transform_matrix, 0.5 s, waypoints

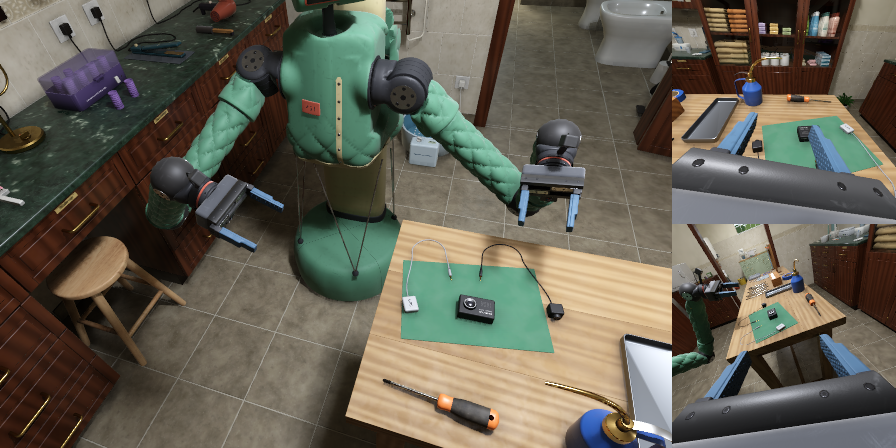R 733 89 181, 8 94 -32, 99 -11 -8, 96. L 571 610 167, 97 -6 -25, -11 -98 -19, 72. Camera 1192 429 753, -64 -26 -73, -31 95 -7
right matrix: 0.108 0.991 0.085 0.733 0.313 -0.115 0.943 0.089 0.944 -0.075 -0.322 0.181; gripper: 0.096
left matrix: 0.234 -0.108 0.966 0.571 -0.208 -0.976 -0.059 0.610 0.950 -0.187 -0.251 0.167; gripper: 0.072

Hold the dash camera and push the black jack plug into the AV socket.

right matrix: 0.060 0.997 0.038 0.723 0.487 -0.062 0.871 0.218 0.872 -0.034 -0.489 0.174; gripper: 0.093
left matrix: 0.371 -0.073 0.926 0.570 -0.130 -0.991 -0.026 0.574 0.919 -0.111 -0.377 0.125; gripper: 0.057
